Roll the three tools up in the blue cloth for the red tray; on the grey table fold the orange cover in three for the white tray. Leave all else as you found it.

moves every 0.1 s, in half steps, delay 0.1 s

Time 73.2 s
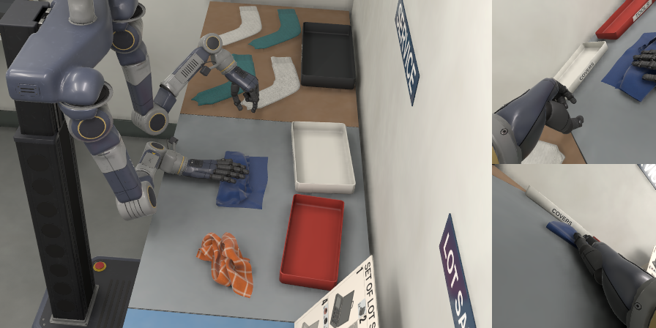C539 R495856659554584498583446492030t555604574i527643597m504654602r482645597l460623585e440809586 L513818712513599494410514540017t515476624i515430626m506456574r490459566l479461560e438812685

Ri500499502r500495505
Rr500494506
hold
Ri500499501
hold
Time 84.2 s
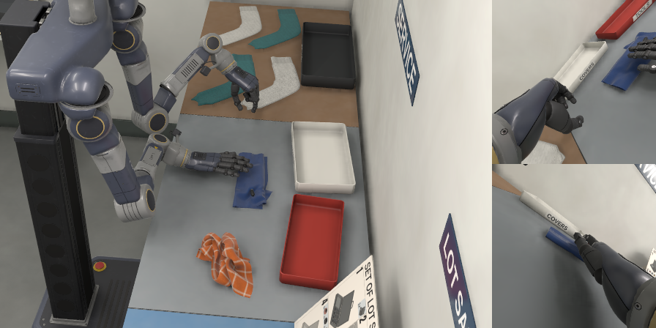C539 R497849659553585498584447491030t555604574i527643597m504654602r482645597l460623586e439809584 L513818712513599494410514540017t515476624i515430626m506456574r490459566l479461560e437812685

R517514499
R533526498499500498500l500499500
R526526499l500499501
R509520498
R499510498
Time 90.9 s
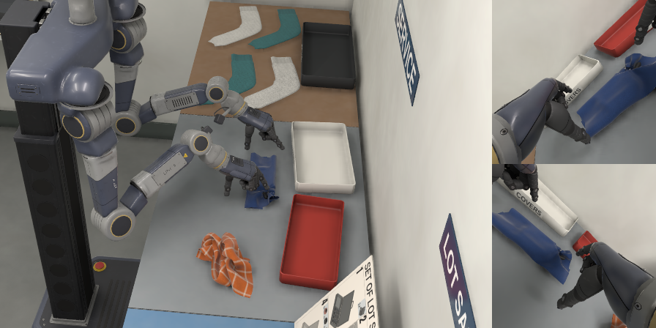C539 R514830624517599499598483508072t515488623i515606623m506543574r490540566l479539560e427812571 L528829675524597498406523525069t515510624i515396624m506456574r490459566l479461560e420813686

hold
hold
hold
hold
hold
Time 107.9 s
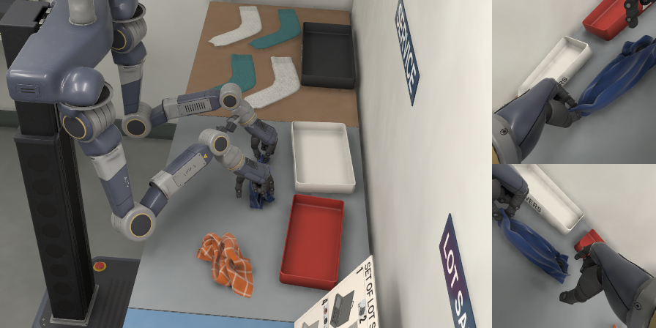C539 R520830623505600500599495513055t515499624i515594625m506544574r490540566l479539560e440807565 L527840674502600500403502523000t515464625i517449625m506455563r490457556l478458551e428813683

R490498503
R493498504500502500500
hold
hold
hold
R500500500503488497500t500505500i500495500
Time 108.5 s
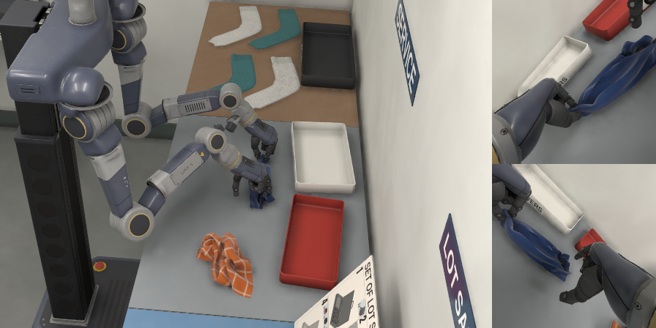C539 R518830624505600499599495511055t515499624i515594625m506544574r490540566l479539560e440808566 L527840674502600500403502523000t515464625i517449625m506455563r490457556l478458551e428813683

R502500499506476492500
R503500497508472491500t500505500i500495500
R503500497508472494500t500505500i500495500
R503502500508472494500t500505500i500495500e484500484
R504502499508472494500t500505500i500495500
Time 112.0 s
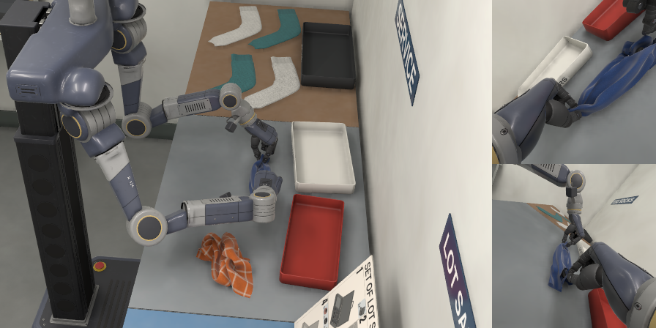C539 R525832624506588547511452587000t515540624i517551625m506544572r490540564l478539558e451797551 L527840674502600500403502523000t515464625i517449625m506455563r490457556l478458551e428813683

Rm500500497l500500498
Rr500501498l500501498
Rt500505499i500498500m500499500r500501500l500500499
Rm500500502r500501501l500500501
Rt500506498i500497499m500500502
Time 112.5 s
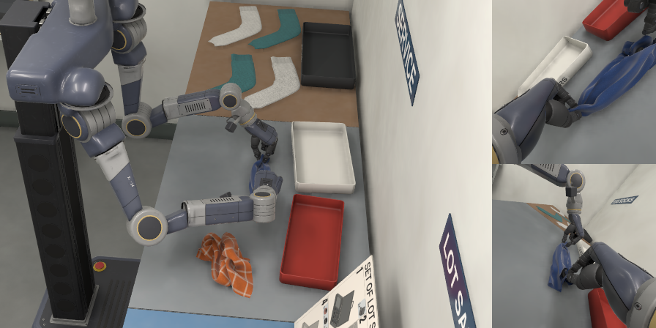C539 R525832624506588547511452587000t515539625i517551625m506544569r490541562l479540555e451797551 L527840674502600500403502523000t515464625i517449625m506455563r490457556l478458551e428813683

Rt501506498m500501500
R498508501500498500500i501495498m500500499r500500499l500500499
R497520503m500500498
R497526503499498498500r500500498
R497526500499498498500t500506498i501492498m500500498l501501499
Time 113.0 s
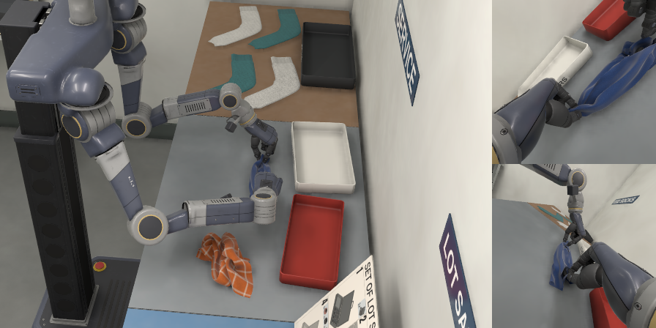C539 R525835624505588547510452587000t515541624i517552625m506544569r490541562l478540556e452797552 L527840674502600500403502523000t515464625i517449625m506455563r490457556l478458551e428813683

R498520501r500501498l501501499
R498514501500498500500t501507498m500500498l500501499e508494501
R498510501i501492497l500500499
R498508501
hold
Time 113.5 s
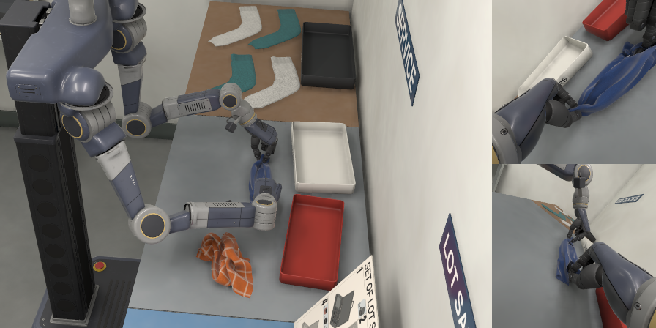C539 R525840624505588547508453588000t515541625i517551625m506544567r490542560l478541554e453797553 L527840674502600500403502523000t515464625i517449625m506455563r490457556l478458551e428813683

hold
R500504503498500501500i501493498
R500506506496498501500t501502499i501497499m500500502r500499502l500500501
R499504508486498502500t501496500i500504500m500500506r500500502l500500503
R498504510477500501500t500497500i499504500m500500507r500500502l500500503
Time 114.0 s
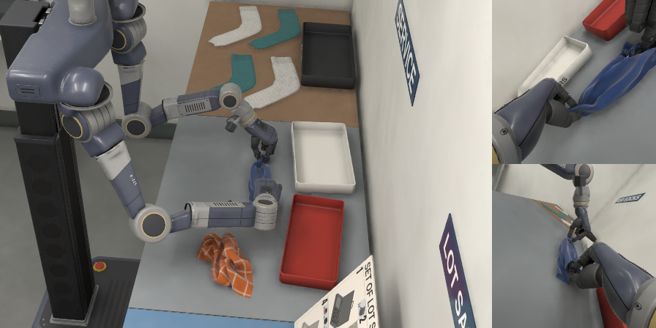C539 R525840625504589545508455589000t515541624i517552626m506544568r490541560l478540554e454796552 L527840674502600500403502523000t515464625i517449625m506455563r490457556l478458551e428813683

R499504511476500502500t500489500i497515500r500500502l500500503
R499504511479500502500t500495501i498508500
R498504513483500501500t500486501i498516497r500500502
R498502510486500502500t500489501i498513498r500500502l500500501
R496502511487498500500t500481501i498521498
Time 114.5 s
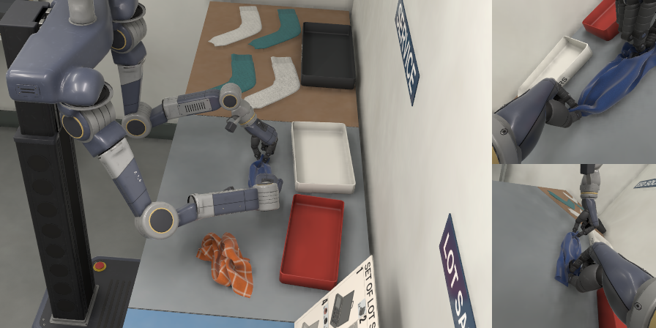C539 R526840626503596527509472596000t515536623i516559623m506544574r490541563l478540558e458792551 L527840674502600500403502523000t515464625i517449625m506455563r490457556l478458551e428813683

R498504510488500502500t500481501i498518500r500500502l500499501
R498504507490500501500t501479501i499517500r500499502l501499501
R497506505492500499500t501481501i500509500
R498506504493500501500t500493501i501501502
R497506503494500502500t500498502i501495503
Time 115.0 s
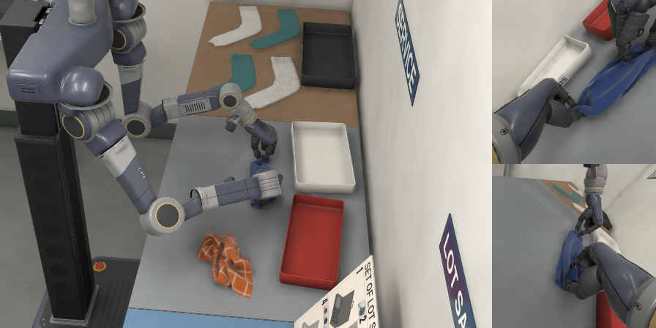C539 R526840629502598519508481598026t515523623i514581622m506544574r490540566l479539559e461790552 L527840674502600500403502523000t515464625i517449625m506455563r490457556l478458551e428813683

R498506501496500501500t500500502i500494503
R497506503t500500501
R497508503497500500500i500495500
Ri501494500
Ri501494500
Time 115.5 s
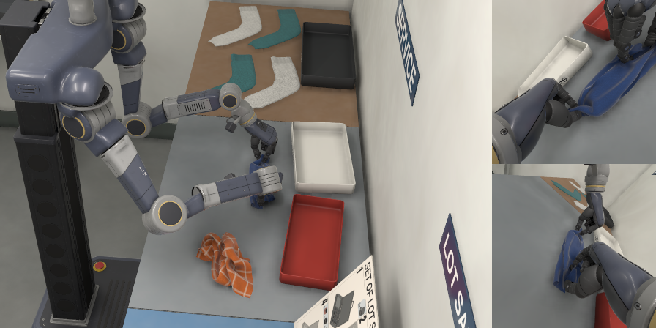C539 R526839629502599516508484598023t515522624i514577625m506544574r490540566l479539560e462789552 L527840674502600500403502523000t515464625i517449625m506455563r490457556l478458551e428813683

Rt500499500i501497500
Rt500504499i501495499m500500499r500500499l500500499
Rt500506499i501494499m500500497r500500497l500500497
hold
Rm500500497r500500497
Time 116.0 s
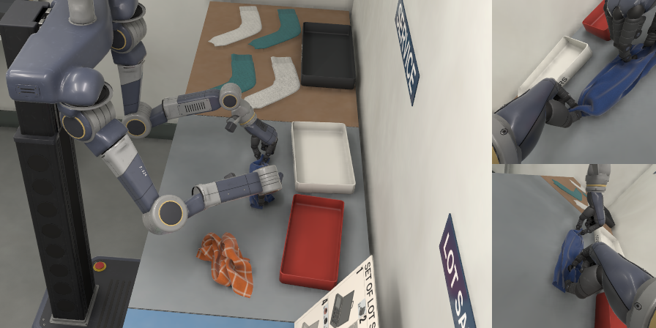C539 R526840629502599516508484598018t515526623i515573625m506544572r491540564l479539558e462789552 L527840674502600500403502523000t515464625i517449625m506455563r490457556l478458551e428813683

Rm500500497r500500497l500500498
Ri500495499m500500497l500501498
Rt500501500m500500497r499501497l500501498
Rl500501498
Ri501496500m500500498
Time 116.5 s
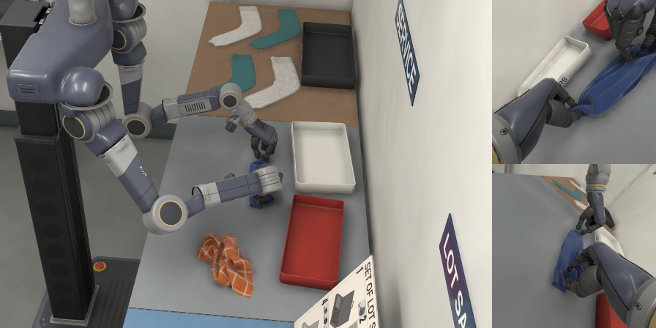C539 R526840629502599516508484598015t515528623i515571625m506544567r490541560l478540554e462789552 L527840674502600500403502523000t515464625i517449625m506455563r490457556l478458551e428813683

Rt500501500r500501499
hold
Rt501502500i501495499
R496506498503498500500t500502500
R495504497514496501500
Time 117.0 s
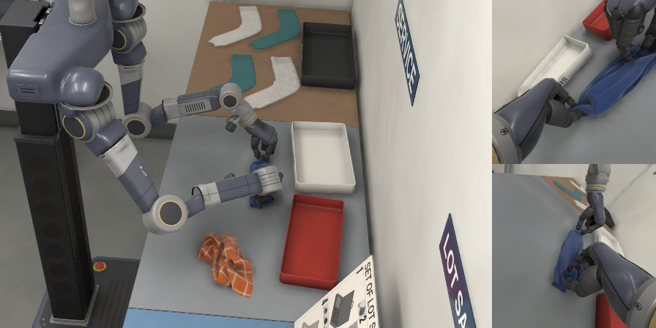C539 R526840630502598517508482598013t515529623i515570625m506544566r490542559l478541554e462789553 L527840674502600500403502523000t515464625i517449625m506455563r490457556l478458551e428813683

R495504494520496502500e487512500
R495504491518498500500
R497504490517500499500t501501500i500497500
R497504490514500498500
R495504488513500500500
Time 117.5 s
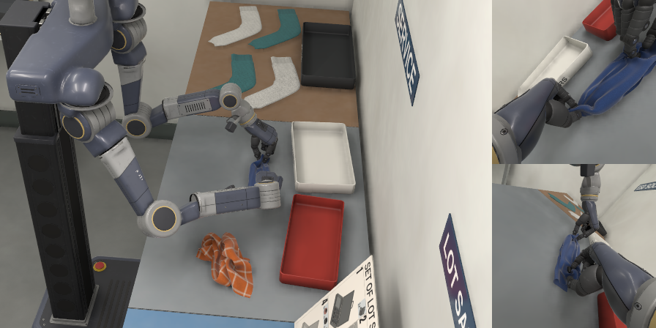C539 R526840628502594533506467594008t515533622i516567625m506544566r490542559l478541554e458793552 L527840674502600500403502523000t515464625i517449625m506455563r490457556l478458551e428813683

R495506488513500500500t500499501i500497500
R495506488508498501500
R497506487t500498501i500497500
R497506490497500500500t500497501i500496499
R496506495487500500500
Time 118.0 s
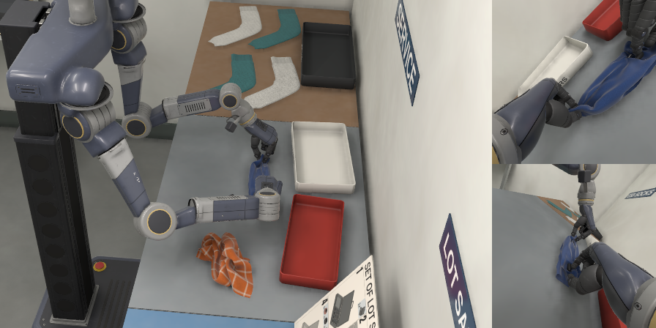C539 R525840625502592539506461592003t515538622i515566625m506544566r490542559l478541554e456794552 L527840674502600500403502523000t515464625i517449625m506455563r490457556l478458551e428813683

R496506501479500502500
R497506503473500502500t500497502
R498506504470500502500
R497506505470500502500e530470495
R498506504476500502500i500498500
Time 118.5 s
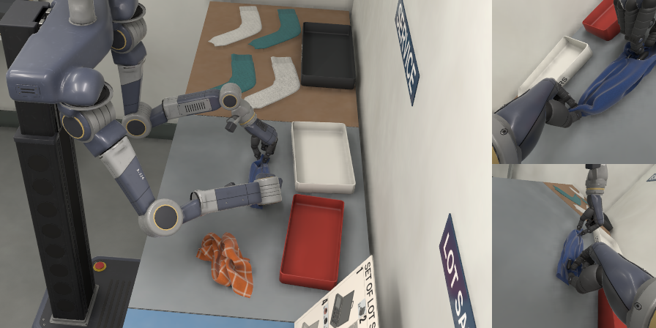C539 R525841626501599517506483598000t515539622i515563624m507544566r490542559l478541554e462789551 L527840674502600500403502523000t515464625i517449625m506455563r490457556l478458551e428813683

Rt500496501
hold
Rt500497501i500498500
hold
R496506498
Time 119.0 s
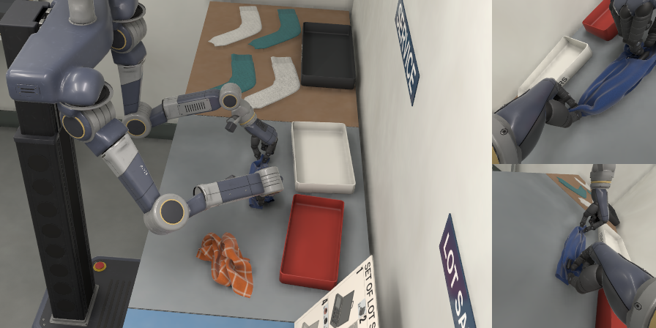C539 R525841626500599512506488599000t516540622i515562624m507544566r490542559l478541554e463787551 L527840674502600500403502523000t515464625i517449625m506455563r490457556l478458551e428813683

Rt500497501
hold
hold
hold
hold
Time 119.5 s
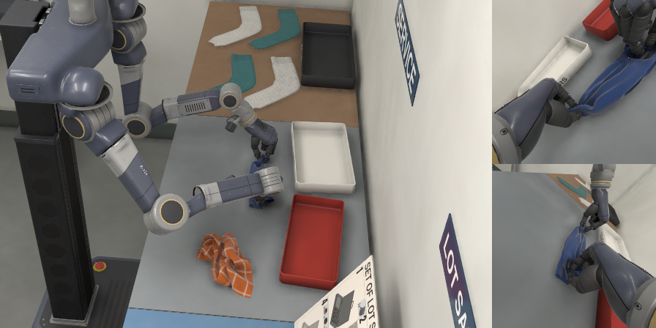C539 R525841626500599512506488599000t516540621i516562624m507544566r490542559l478541554e463787551 L527840674502600500403502523000t515464625i517449625m506455563r490457556l478458551e428813683

hold
hold
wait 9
R496502498497500500500
R496500495494500500500
R495498494494500500500
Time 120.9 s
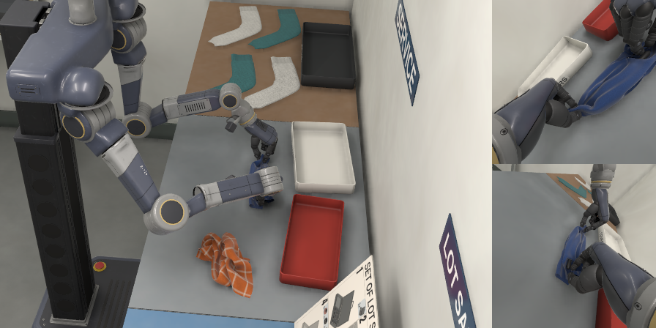C539 R525841625501599510506490599000t516540622i515562624m507544566r490542559l478541554e463787551 L527840674502600500403502523000t515464625i517449625m506455563r490457556l478458551e428813683

R496498493496500501500
R497498490497500500500i500498500
R495498488t500497501i500499500m500500501
R492498491t500498501r500500501l501500501
R489500496m500500502
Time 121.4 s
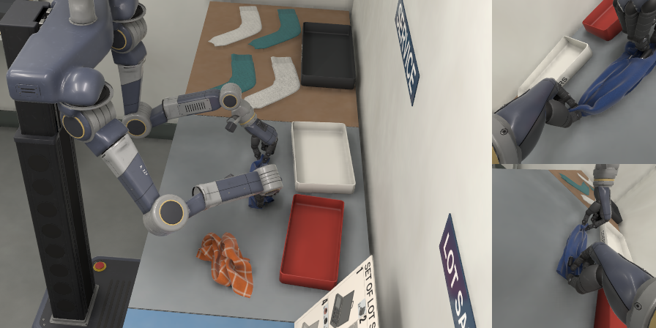C539 R524840623501600508506492600001t515536623i516561624m507544566r490542559l478541554e462787549 L527840674502600500403502523000t515464625i517449625m506455563r490457556l478458551e428813683

R487502500
R487502503t500501500i500499500
R491502502
R494506500
R496508501
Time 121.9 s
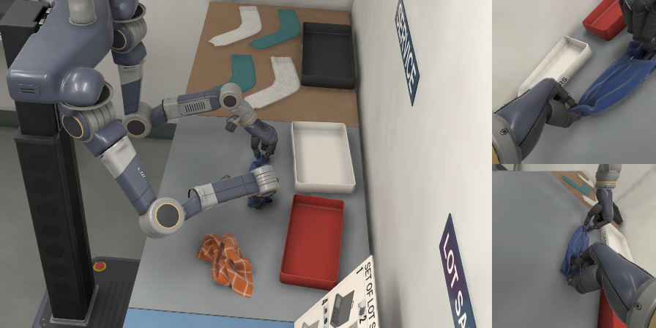C539 R522841623501600508506492599001t515536623i516561624m507544568r490542560l479541554e461788548 L527840674502600500403502523000t515464625i517449625m506455563r490457556l478458551e428813683

Ri500499500
R497508503
Rt501501500i500498500
hold
Rt501502500i500498499m500500499r500500499l500500499
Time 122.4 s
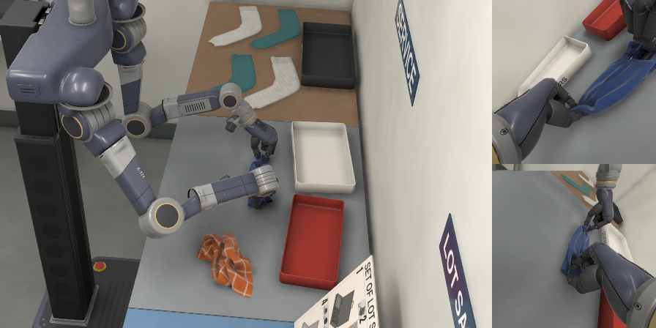C539 R522841622501600508506492600000t514537623i516560625m507544568r490542560l479541554e461788548 L527840674502600500403502523000t514464625i517449625m506455563r490457556l478458551e428813683

Ri500498499
hold
hold
hold
R498504507496500501500t501503500i500498500
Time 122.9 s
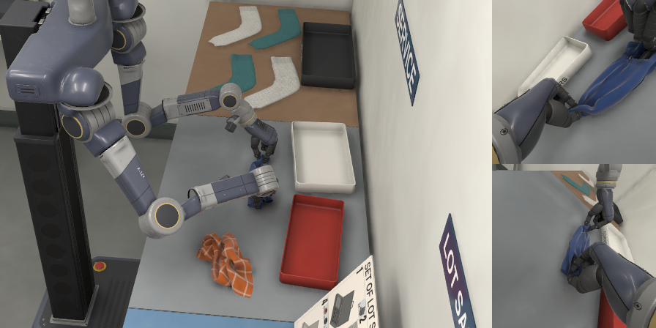C539 R522841622501600507507493600000t514538623i516558624m507544567r490542559l479541554e461788548 L527840674502600500403502523000t514464625i517449625m506455563r490457556l478458551e428813683

R499502511491500502500t502508498i501494498m500501499r500501499l500500499
R498502510493500501500t502509497i501493498m500501498r500501498l500501498
R498500507496500501500t501508497i501493498m500500497
Rt501505498i501496499m500500497r500501498
R498498507t500504499i500497499
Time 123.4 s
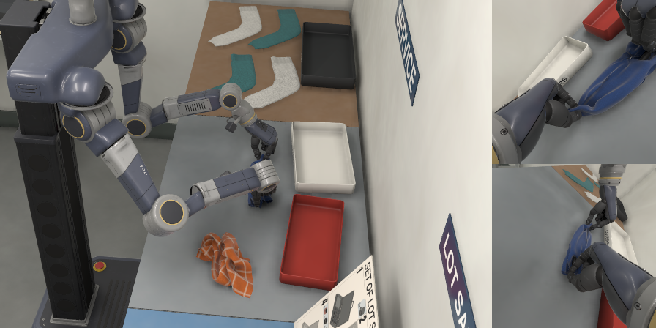C539 R522841624499600502506498600000t515541622i517555623m507544564r490542557l478542552e463786549 L527840674502600500403502523000t515464625i517449625m506455563r490457556l478458551e428813683

R499500508502500499500t500501500i500501500
R499500508504500499500t500500501m500500501
R498500507510500499500m500500502r500499501l501499501
R500502506514500498500
R498504501521500498500t501502499i500499500
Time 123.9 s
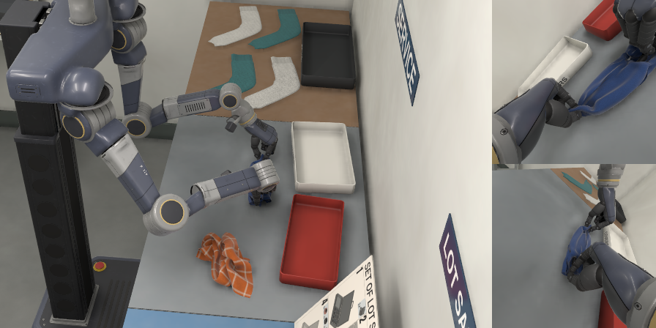C539 R522841626500600507506493600000t515540623i517555623m507544564r490542557l479541552e462788550 L527840674502600500403502523000t515464625i517449625m506455563r490457556l478458551e428813683

R499508498524500498500t500503499i500498500
R497508500513500500500t500501499i500500501m500500502r500500502l500500501
R497508505498500501500t499495501i499503501m499501504r499500504l500499503
R496508508490500501500t499492502i499505502m500499504r500497505l500499506e514488501
R496506508490498501500t499489502i498507501m500498505r500497504l500499506e516488500
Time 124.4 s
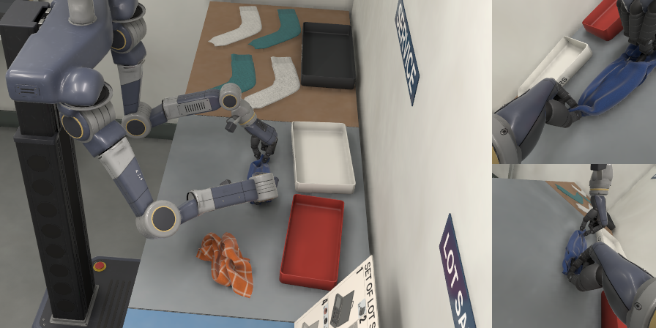C539 R522841626501599517507483598000t516541622i516556624m506545567r490542560l479540554e460790550 L527840674502600500403502523000t514464625i517449625m506455563r490457556l478458551e428813683

R496508508493498501500t499488502i499507501m500498505r500498504e514492504
R496508508493500501500t500486502i499507500m500500505r500500502
R498508507493500501500t500484502i499508500m500500502
R498508507493500501500t500483502i499508500m500501501r500501501
R498508504494500500500t500482502i499509501r500501501
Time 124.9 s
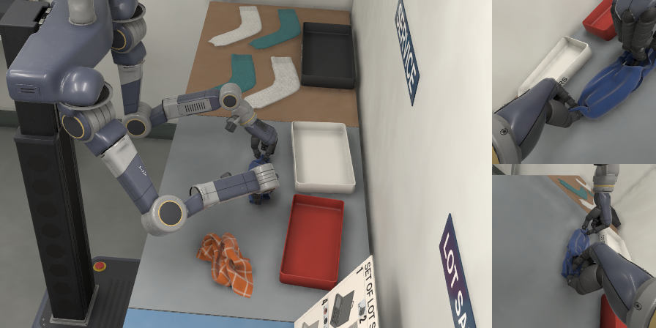C539 R522841628500599511506490599007t515533623i515565625m507543574r490539565l478539559e463787551 L527840674502600500403502523000t515464625i517449625m506455563r490457556l478458551e428813683

R498508504t500481502i499508501
R497510503497500500500t500482501i500507500
R497510503496500501500t500483502
Rt500484502i500503500
R497510500497498500500
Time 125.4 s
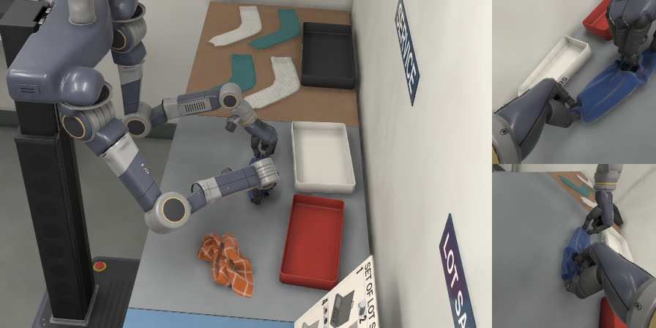C539 R523840630500600507507493599020t515523624i515573625m507544574r490540566l478539559e465787552 L527840674502600500403502523000t514464625i517449625m506455563r490457556l478458551e428813683

Ri500501501
Rt500489501i500500501
Rt500490501
Rt500491501i500499500
hold
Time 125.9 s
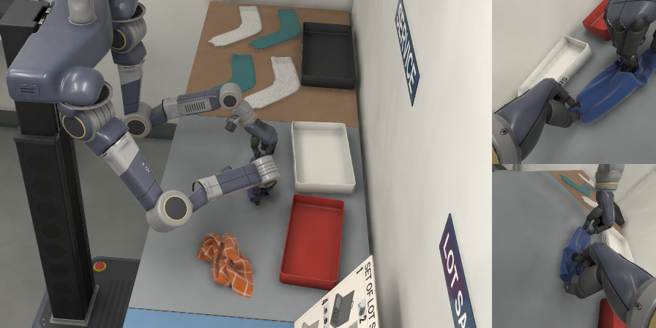C539 R523840631500600506506494600022t515521624i515572626m507544574r490540566l478539559e465786552 L527840674502600500403502523000t514464625i517449625m506455563r490457556l478458551e428813683

Rt500492501i500499499
Rt500493502i500499500
hold
Rt499494501
Rt499494501i499499500
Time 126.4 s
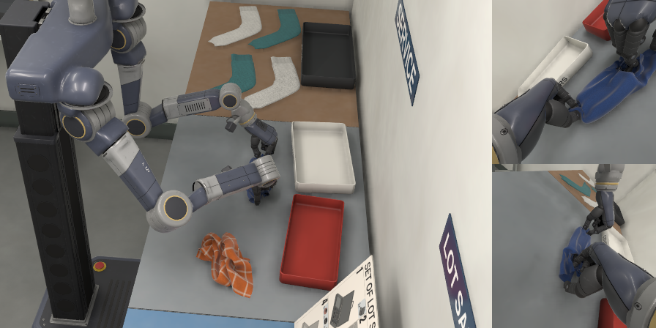C539 R523840631500600506506494600020t515522625i515570626m507544574r490540566l478539559e465786552 L527840674502600500403502523000t514464625i517449625m506455563r490457556l478458551e428813683

Rt499494501
Rt499495501
hold
Rt499495500
Rt499496500
